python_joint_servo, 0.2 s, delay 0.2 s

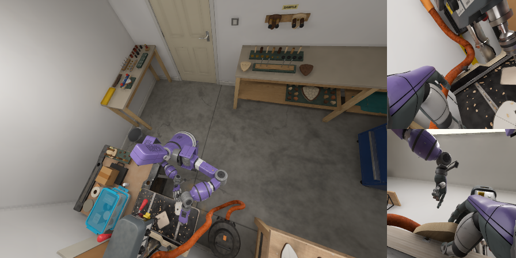R joints 38 6 -63 99 52 40 -52, 420 181 203, 83 56 0, 0 0 100, 42, tips 15 19 124, 21 75 125, 4 76 125, -12 76 122. L joints 147 81 -91 125 73 -74 47, 488 307 378, 26 1 -97, -97 -2 -26, 56, tips 16 2 125, 15 -96 126, 6 -43 74, -10 -40 66. Torso joints 419. Base. Camera 180 548 1553, -30 -31 -90, -30 93 -21
right.servo_j([0.656, 0.103, -1.106, 1.727, 0.902, 0.696, -0.906])
right.gripper.move(0.042)
right.move_thumb(0.015, 0.019, 0.124)
right.move_index(0.021, 0.075, 0.125)
right.move_middle(0.004, 0.076, 0.125)
right.move_ring(-0.012, 0.076, 0.122)
left.servo_j([2.572, 1.414, -1.597, 2.174, 1.273, -1.289, 0.817])
left.gripper.move(0.056)
left.move_thumb(0.016, 0.002, 0.125)
left.move_index(0.015, -0.096, 0.126)
left.move_middle(0.006, -0.043, 0.074)
left.move_ring(-0.010, -0.040, 0.066)
torso.move(0.419)
base.move(0.000, 0.000, 0.000)

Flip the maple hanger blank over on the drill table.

right.gripper.move(0.029)
right.move_thumb(0.015, 0.024, 0.124)
right.move_index(0.021, 0.068, 0.125)
right.move_middle(0.004, 0.067, 0.125)
right.move_ring(-0.012, 0.067, 0.122)
left.move_ring(-0.010, -0.040, 0.065)
